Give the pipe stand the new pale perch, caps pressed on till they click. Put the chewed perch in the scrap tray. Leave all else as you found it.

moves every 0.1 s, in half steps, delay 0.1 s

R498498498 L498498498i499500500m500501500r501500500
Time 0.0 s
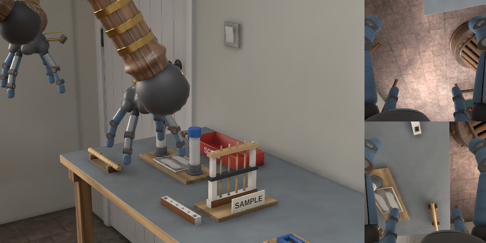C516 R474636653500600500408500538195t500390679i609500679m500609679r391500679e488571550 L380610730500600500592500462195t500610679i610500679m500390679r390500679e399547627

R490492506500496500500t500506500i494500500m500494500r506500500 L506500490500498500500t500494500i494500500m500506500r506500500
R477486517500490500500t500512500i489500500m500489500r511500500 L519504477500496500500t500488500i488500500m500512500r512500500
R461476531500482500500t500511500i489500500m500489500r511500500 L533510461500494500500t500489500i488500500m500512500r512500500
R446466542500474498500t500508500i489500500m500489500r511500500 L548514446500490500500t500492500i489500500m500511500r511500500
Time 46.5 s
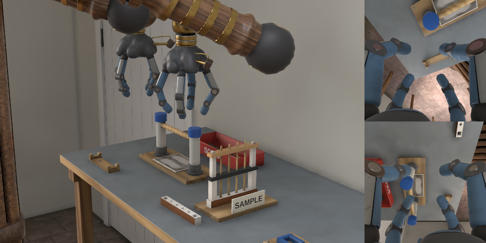C516 R503613667500600500403500523080t500450679i550500679m500550679r451500679e545555573 L465613729500600500578500437079t500549679i550500679m500451679r450500679e466540625

hold
hold
hold
R496500500
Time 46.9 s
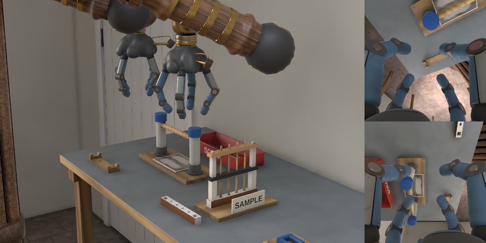C516 R503613667500600500403500523080t500450679i550500679m500550679r451500679e545555573 L465612729500600500578500437079t500549679i550500679m500451679r450500679e466540625

hold
hold
R496498500
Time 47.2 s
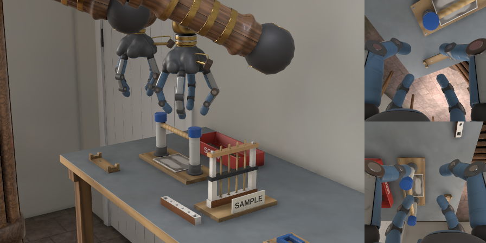C516 R503613667500600500403500523080t500450679i550500679m500550679r451500679e544555573 L465613729500600500578500437079t500549679i550500679m500451679r450500679e466540625

hold
hold
hold
hold
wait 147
done
